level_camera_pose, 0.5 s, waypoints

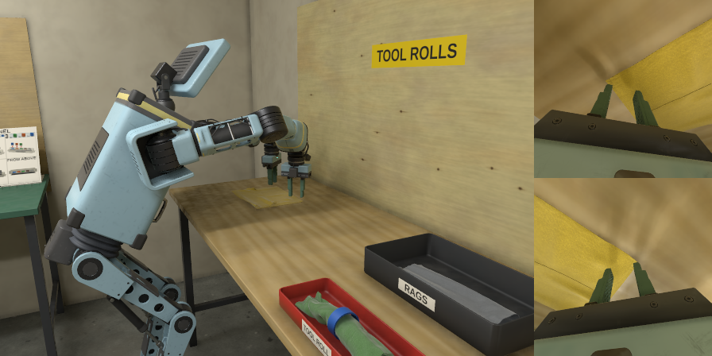R 105 468 1639, -1 100 1, 93 1 -37, 37. L 13 468 1854, 0 100 0, -38 0 -92, 38. Base. Camera 501, -1 24 97, 100 2 0
R526617660499600501593501463037 L503617713500600500462500408038 B500500500

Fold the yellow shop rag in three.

R527621660 L505621714500600501462501408038
